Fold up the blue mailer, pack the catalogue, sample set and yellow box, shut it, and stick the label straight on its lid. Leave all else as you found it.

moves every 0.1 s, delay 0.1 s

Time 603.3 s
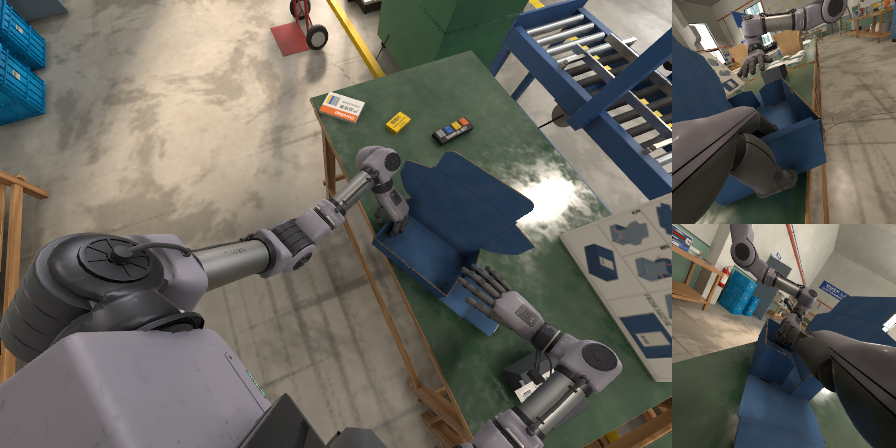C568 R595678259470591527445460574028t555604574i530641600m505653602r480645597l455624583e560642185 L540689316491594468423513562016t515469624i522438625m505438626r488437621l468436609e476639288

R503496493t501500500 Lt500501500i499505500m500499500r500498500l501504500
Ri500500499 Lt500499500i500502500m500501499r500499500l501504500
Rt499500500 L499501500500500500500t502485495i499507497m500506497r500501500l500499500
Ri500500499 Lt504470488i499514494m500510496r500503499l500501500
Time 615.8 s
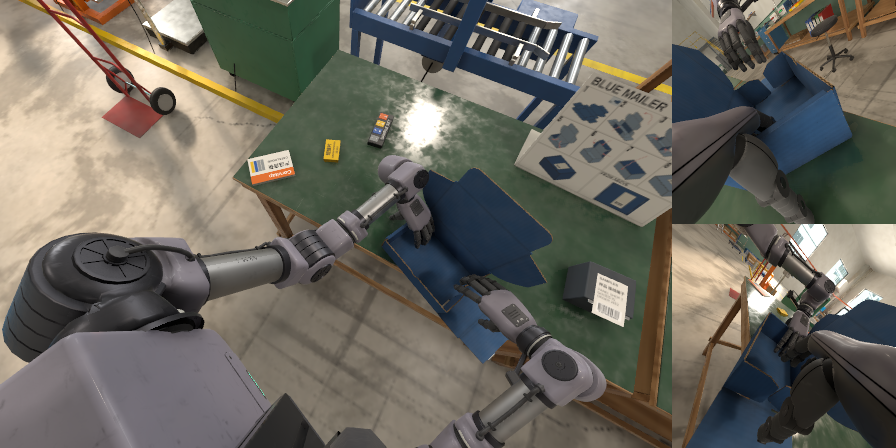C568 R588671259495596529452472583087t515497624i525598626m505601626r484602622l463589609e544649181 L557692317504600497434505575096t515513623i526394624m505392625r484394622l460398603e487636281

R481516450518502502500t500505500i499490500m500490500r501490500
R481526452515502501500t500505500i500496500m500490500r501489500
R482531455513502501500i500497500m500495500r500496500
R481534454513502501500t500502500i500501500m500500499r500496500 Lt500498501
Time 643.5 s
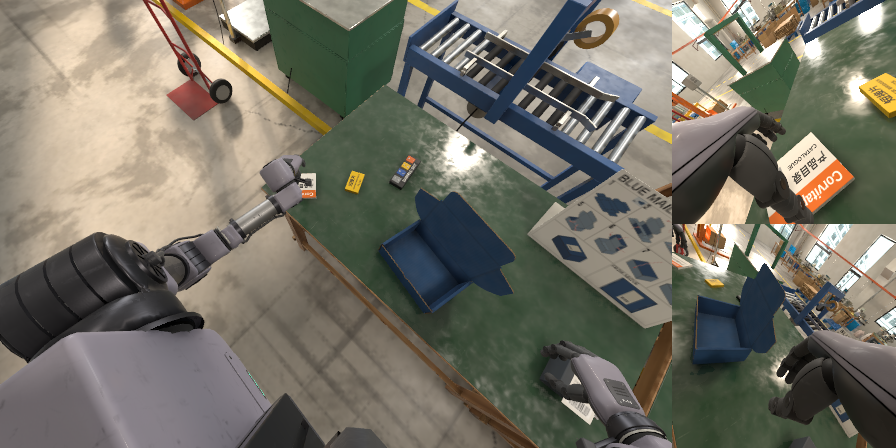C568 R615653227501600508519492598028t515525625i522569625m505568625r487569621l467569609e563635142 L467701370501600502495502400096t515512623i526394624m505394626r484394622l460398603e416646278

L493501504500495501500
hold
hold
R500500500
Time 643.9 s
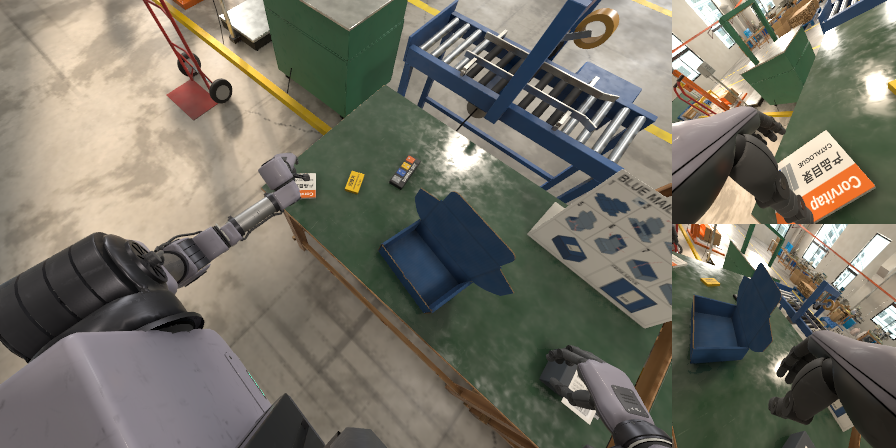C568 R615652226502600508521492597028t515525625i522569625m505568625r487569621l467569609e564632138 L463702372500600502503502400096t515512623i526394624m505394626r484394622l460398603e415645280

hold
hold
Lt500502499i500498499m500499499
Lt500509496i501489495m500493496r500496498l500499500
Lt500517491i502478487m500484491r499488493l499494496
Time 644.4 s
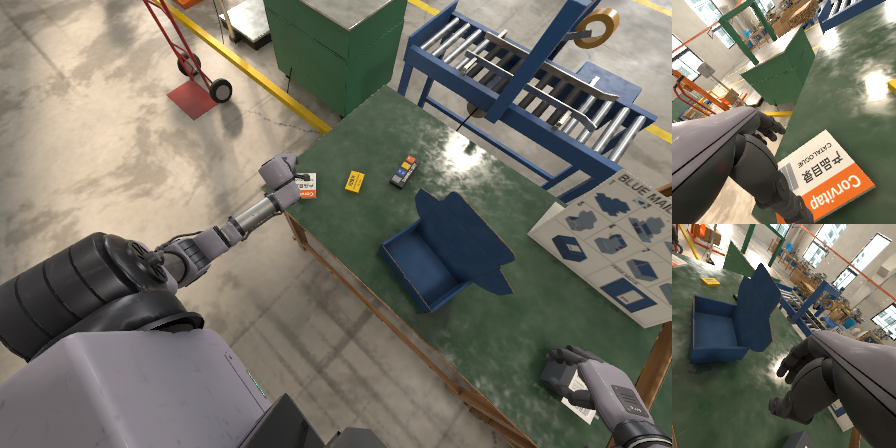C568 R615652226502600508521492597028t515525625i522569625m505568625r487569621l467569609e564632138 L463702372500600502503502400096t515513623i526393623m505394625r484394622l460398603e416645280

Lt501520488i503476482m500477484r498479486l497486489
Lt500517488i502487488m500480484r498480484l495480482
Li501495494r499488490
Li500498497r499495495
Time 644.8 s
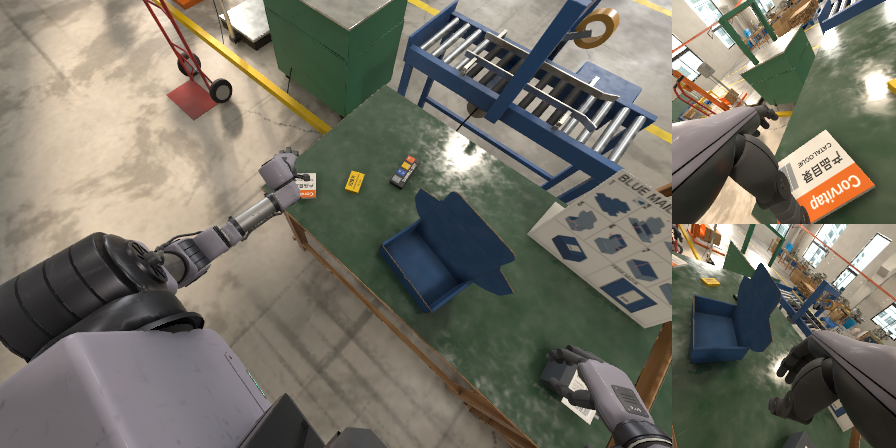C568 R615652226502600508521492597028t515525625i522569625m505568625r487569621l467569609e564632138 L463702372500600502503502400096t515532612i529370607m505369608r482372607l456381590e416645280

Lr500496496l499496495
Lt500501498l499497496
Lt500501499i500501501m500501501r500502501l500502502
L500500499500499500500t500498501i499505505m500505505r501507506l501506507
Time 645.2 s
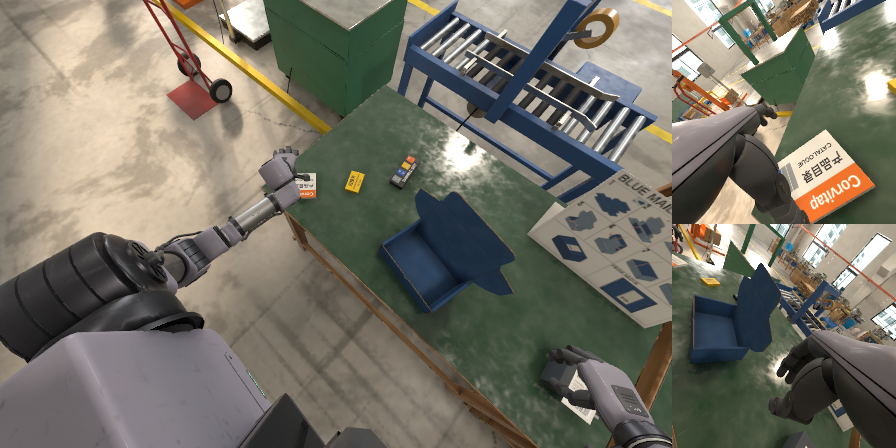C568 R615652226502600508521492597028t515525625i522569625m505568625r487569621l467569609e564632138 L463702371500600502503502400096t515538607i529368605m505367605r481367602l455375582e416645280

L501500498500498500500t500493504i499508507m500508507r501510509l502508510
Lt500492508i499510509m500510509r501510509l502508509
L501500499t500489509i499511509m500511509l501505505
Li500502501m500502501l501503503
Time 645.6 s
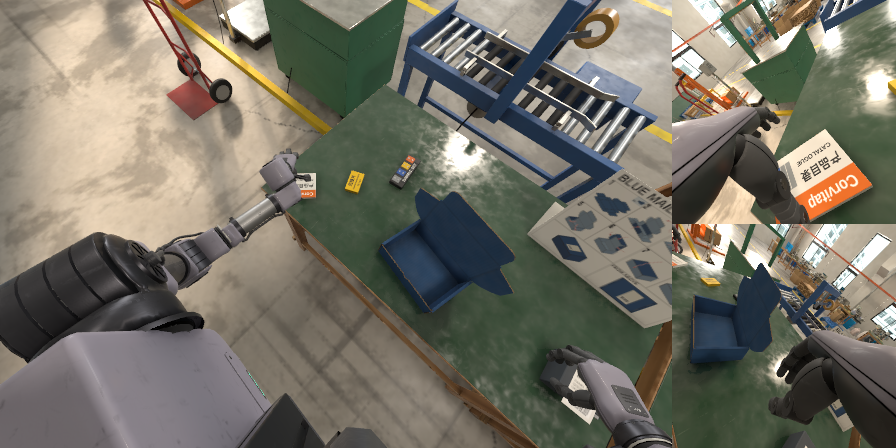C568 R615652226502600508521492598028t515525625i522569625m505568625r487569621l467569609e564632138 L464702371500600502505502400096t515530613i528377613m505376614r482379612l457385593e416646279

Lt500488507i500507503m500504501r500504502l501503502
Lt500501499i500503502m500503502r500503502
Lt500501499
Lm500502502
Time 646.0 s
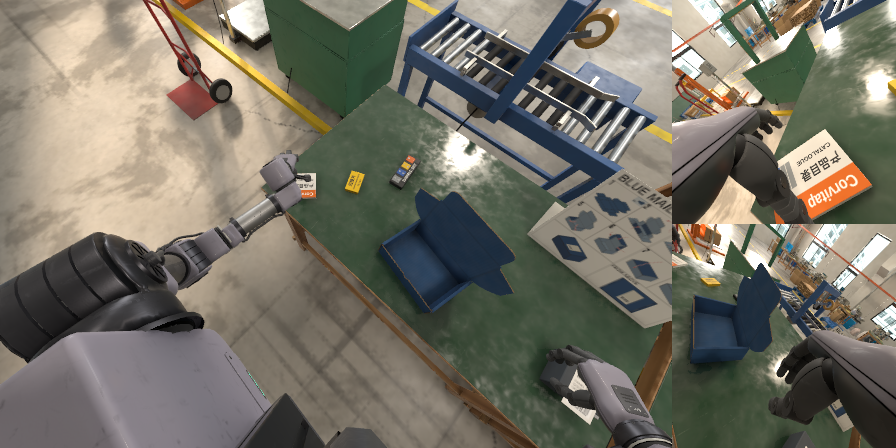C568 R615652226502600508521492598028t515525625i522569625m505568625r487569621l467569609e564632138 L464702371500600502505502400096t515523618i527384618m505381618r483383615l458389596e416646279

L499499500t500499500
Lt500495502i500505502m500503501
Lt500501500i500499500m500501500
Lt500501499i500499499
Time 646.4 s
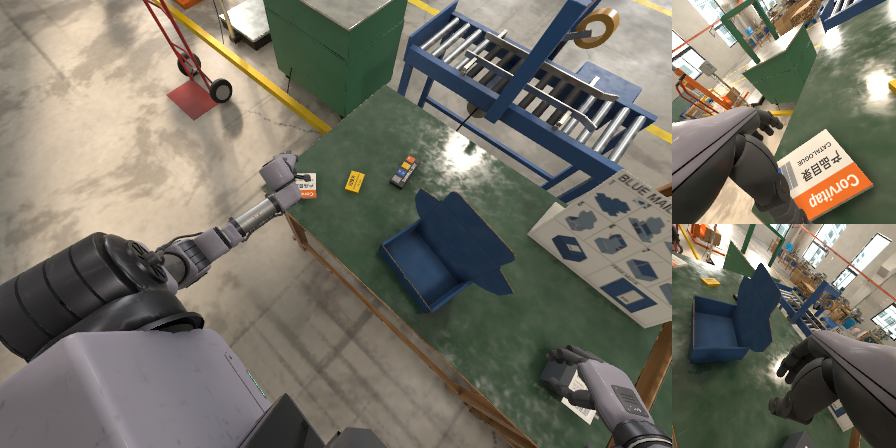C568 R615652226502600508521492598028t515525625i522569625m505568625r487569621l467569609e564632138 L463702371500600502505502400096t515521619i527386619m505384619r483383616l458389596e416646279

Li500498499m500499500
L500507500
L500524500
L500536500
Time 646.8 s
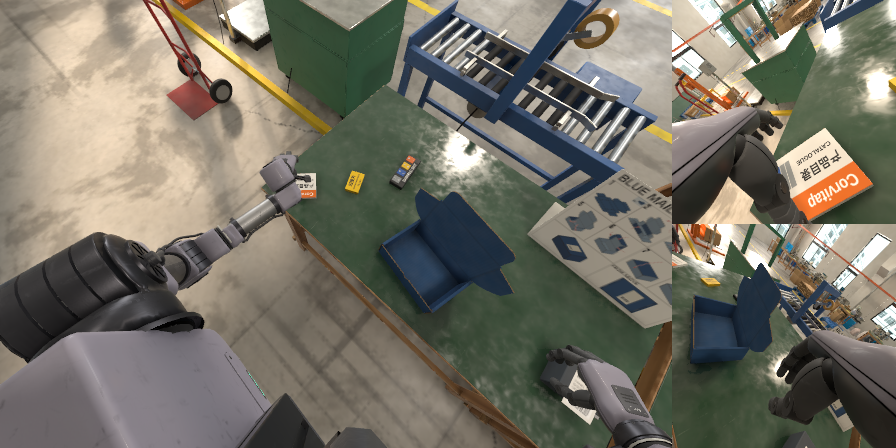C568 R615652226502600508521492597028t515525625i522569625m505568625r487569621l467569609e564632138 L463704371500600502505502400096t515523617i527384618m505383619r483383616l458388596e416646279

L501533499
L501522500
L500511500
hold
